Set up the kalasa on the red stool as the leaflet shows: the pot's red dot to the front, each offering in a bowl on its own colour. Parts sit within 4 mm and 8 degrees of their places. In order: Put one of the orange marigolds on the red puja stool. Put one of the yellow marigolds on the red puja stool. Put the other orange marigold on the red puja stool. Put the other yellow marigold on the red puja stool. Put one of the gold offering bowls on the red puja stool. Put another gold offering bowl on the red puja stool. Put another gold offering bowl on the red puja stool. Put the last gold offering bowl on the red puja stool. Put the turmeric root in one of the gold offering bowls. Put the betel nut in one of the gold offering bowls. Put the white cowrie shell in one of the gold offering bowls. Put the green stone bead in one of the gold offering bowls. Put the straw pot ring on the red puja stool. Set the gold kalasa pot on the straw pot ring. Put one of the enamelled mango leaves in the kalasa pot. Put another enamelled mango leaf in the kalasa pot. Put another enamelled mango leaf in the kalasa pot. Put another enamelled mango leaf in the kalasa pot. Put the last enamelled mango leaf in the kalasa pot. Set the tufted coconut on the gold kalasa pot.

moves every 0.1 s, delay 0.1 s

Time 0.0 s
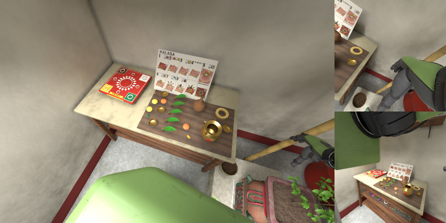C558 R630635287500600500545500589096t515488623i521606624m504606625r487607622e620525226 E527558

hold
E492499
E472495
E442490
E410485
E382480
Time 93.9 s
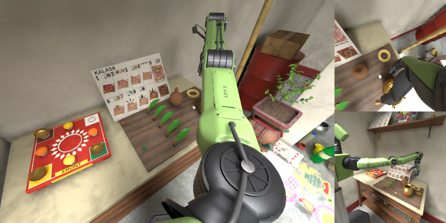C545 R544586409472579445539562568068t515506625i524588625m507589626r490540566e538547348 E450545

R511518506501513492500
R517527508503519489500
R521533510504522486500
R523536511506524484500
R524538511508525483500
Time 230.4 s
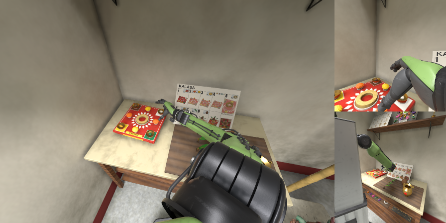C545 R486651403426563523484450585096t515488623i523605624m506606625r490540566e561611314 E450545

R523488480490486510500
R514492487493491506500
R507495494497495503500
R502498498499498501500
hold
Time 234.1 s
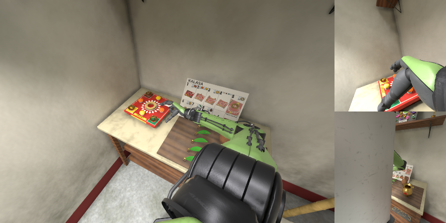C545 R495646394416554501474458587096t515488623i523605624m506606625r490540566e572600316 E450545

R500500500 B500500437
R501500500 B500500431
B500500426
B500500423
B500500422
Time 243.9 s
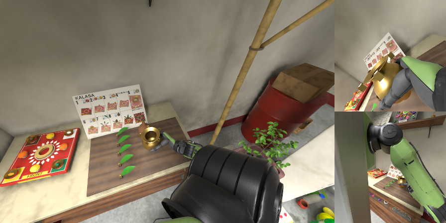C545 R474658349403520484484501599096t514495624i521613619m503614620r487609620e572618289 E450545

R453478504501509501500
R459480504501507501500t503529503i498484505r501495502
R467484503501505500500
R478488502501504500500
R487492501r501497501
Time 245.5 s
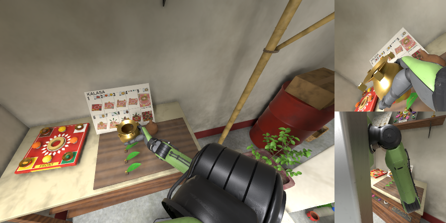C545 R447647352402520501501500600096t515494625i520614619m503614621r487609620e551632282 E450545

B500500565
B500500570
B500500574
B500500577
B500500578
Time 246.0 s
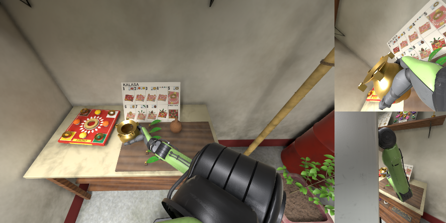C545 R447647352402519501501500600096t515494625i520614619m503614621r487609620e551632282 E450545

B500500578
Rt501527502 B500500575
B500500572
B500500566
B500500560
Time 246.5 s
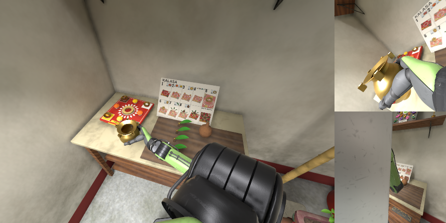C545 R447647352402520501501500600096t514494624i520613619m503614621r487609620e551632282 E450545

B500500551
B500500542
B500500533
R501499500 B500500523
B500500512
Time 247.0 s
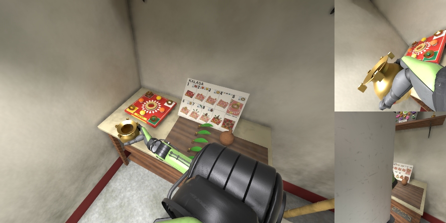C545 R447647352402520501501500600096t514494624i520613619m503613621r487609620e551632282 E450545

R501499501 B503500503
B514500500
R500499500 B528500499
B541500499
Rt502528503i498486504 B550500500
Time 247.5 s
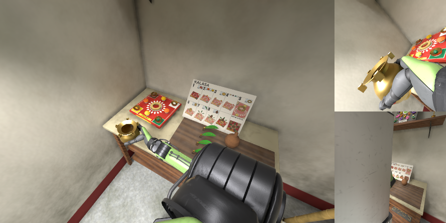C545 R446646352402519501501500600096t514494624i520613619m503613621r487609620e550632283 E450545

B557500500
B559500500
B557500500
B551500500
B542500500
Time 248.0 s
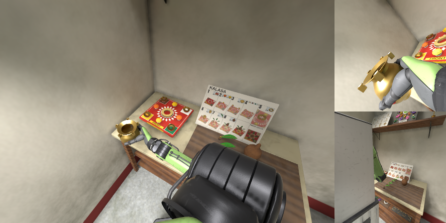C545 R447647352402520501501500600096t514494624i520613619m503613621r487609620e552632282 E450545

B529500500
R502497498 B515500500
B504500496
Rt503527503 B499500488
B499500476
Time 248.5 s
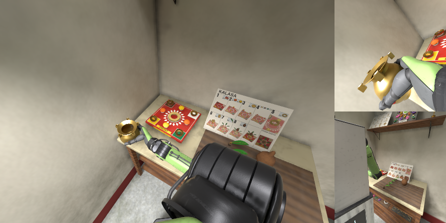C545 R447647352402520501501500600096t514494624i520613619m503613621r487609620e552632282 E450545

B500500465
R500500501 B500500455
B500500445
B500500437
R501498500 B500500431
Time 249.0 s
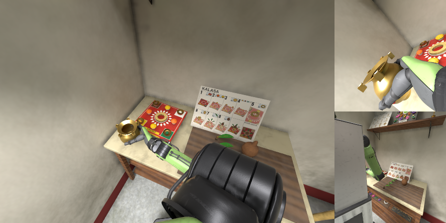C545 R447647352402520501501500600096t514494624i520613619m503613621r487609620e552632282 E450545

B500500427
B500500424
B500500423
B500500425
R500499499 B500500427
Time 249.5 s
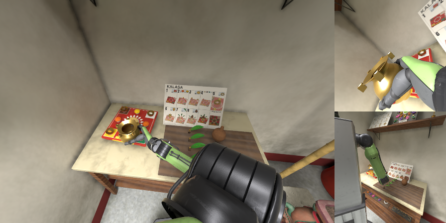C545 R447647352402520501501500600096t514494624i520613619m503613621r487609620e552632282 E450545

B500500431
B500500438
Rm503487502r501496501 B500500446
B500500455
B500500465
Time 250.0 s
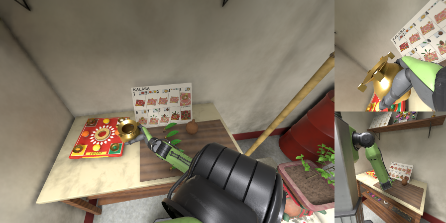C545 R448647352402520501501500600096t514494624i520613619m503613621r487609620e552632282 E450545

B500500477
R498499499 B500500489
hold
hold
hold
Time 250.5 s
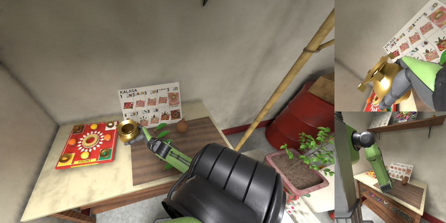C545 R447647352402519501501500600096t515494624i520613619m503613621r487608620e551632282 E450545

hold
hold
R500502499
R500509499e500509500
R500517500e500518501
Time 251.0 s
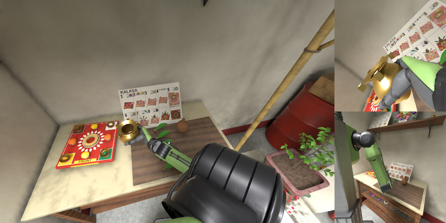C545 R447647352402519501501500600096t515494624i520613619m503613621r487608620e551632282 E450545

R500523500t501526503i497487504r501495501e500522500
R500523500e499522499
R500522500e499521500
R500517500e501520501
R500509499e502516502
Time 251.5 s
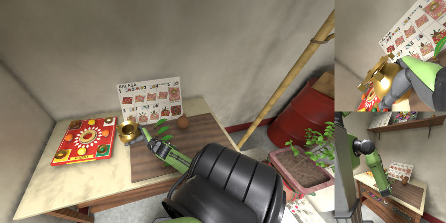C545 R447648352402519501501500600096t515494624i520613619m503613621r487608620e551631282 E450545

Ri498487504r501494502
hold
hold
Rt501526503r501497501
hold
R498499503
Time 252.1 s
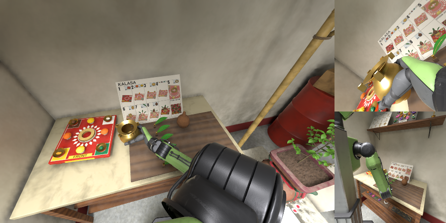C545 R447647352402520501501500600096t514494624i520613619m503613621r487608621e552632282 E450545

R494499506500501500500
R487498513500503500500
R480499521500504500500
R471496526501505500500
R462493529501505501500
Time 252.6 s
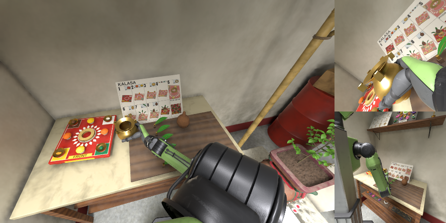C545 R442646358402519505505500600096t514494624i520613619m503613621r487608621e544634285 E450545

R456488526500504501500
R453485521500503499500
R451482516
R451482511500500500500
R450487505500499500500
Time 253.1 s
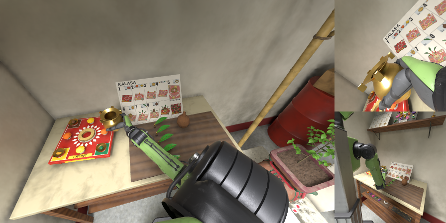C545 R418641371402519511511500599096t514494624i520613619m503613621r487608621e516634291 E450545

R448493499500498500500
R448500493500497500500
R450505488500496500500
R456507486500496499500
R463508485500496499500
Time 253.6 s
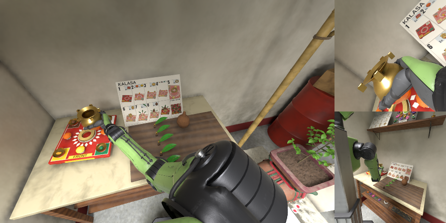C545 R389639369402518506506500600096t514494624i520613619m503613621r487608621e490627294 E450545

R474507488500497500500
R484504491499498500500
R492501495
hold
hold
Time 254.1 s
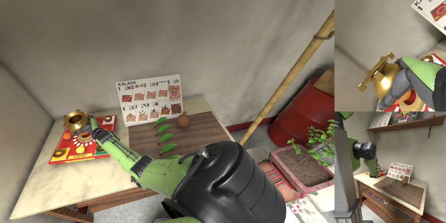C545 R376642363402519501501501600096t514494624i520613619m503613621r487608621e480621294 E450545

hold
Rt500526503i499488504m502486503r501495501
hold
hold
hold
Rt502526503m502486502r501494502
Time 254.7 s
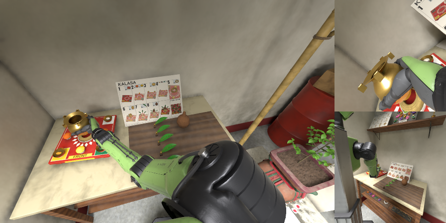C545 R376642363402519500501501600096t513494624i520613619m503613621r487608620e479621294 E450545

R501499500
hold
Rr501495501
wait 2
R500503501
R500509501
